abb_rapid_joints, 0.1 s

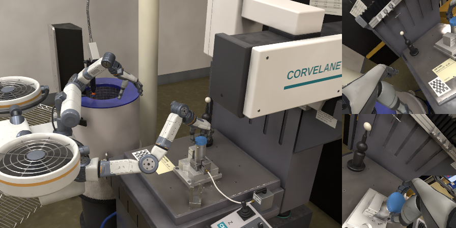R joints 89 25 -34 64 37 -98 19, 610 -223 210, 11 0 -99, 99 -9 11, 50, tips 16 12 124, 24 77 125, 7 78 125, -10 43 56, -22 42 51. L joints 130 43 -77 89 92 -105 47, 431 170 302, 0 0 -100, -100 0 0, 96, tips 15 12 123, 21 -106 124, 4 -106 125, -13 -107 122, -28 -104 102. Torso joints 461. Camera -275 -1460 1118, 45 77 -46, 87 -49 4
T_ROB_R: MoveAbsJ [89.4,24.6,-33.7,64.2,37.1,-97.7,19.4], vmax, fine, tool0;
T_ROB_R: g_MoveTo 50.4;
T_ROB_R: Set_thumb [16.2,12.0,124.1];
T_ROB_R: Set_index [23.9,77.3,125.1];
T_ROB_R: Set_middle [6.5,77.5,125.0];
T_ROB_R: Set_ring [-10.4,42.8,55.8];
T_ROB_R: Set_little [-21.9,41.5,51.1];
T_ROB_L: MoveAbsJ [130.2,42.9,-77.5,89.2,92.2,-104.7,46.9], vmax, fine, tool0;
T_ROB_L: g_MoveTo 96.0;
T_ROB_L: Set_thumb [15.1,12.0,123.1];
T_ROB_L: Set_index [21.1,-105.7,124.2];
T_ROB_L: Set_middle [4.0,-106.2,125.3];
T_ROB_L: Set_ring [-12.5,-106.9,121.5];
T_ROB_L: Set_little [-28.1,-104.4,102.2];
Set_torso [461.4];

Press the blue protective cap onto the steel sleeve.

T_ROB_R: MoveAbsJ [90.5,23.7,-34.0,61.2,37.4,-98.1,18.5], vmax, fine, tool0;
T_ROB_R: g_MoveTo 35.4;
T_ROB_R: Set_thumb [17.0,25.0,122.7];
T_ROB_R: Set_index [23.6,72.1,124.7];
T_ROB_R: Set_middle [6.5,72.4,124.3];
T_ROB_R: Set_ring [-10.7,42.3,56.0];
T_ROB_R: Set_little [-21.2,40.6,52.0];
T_ROB_L: MoveAbsJ [130.2,42.8,-77.5,89.1,92.2,-104.7,46.9], vmax, fine, tool0;
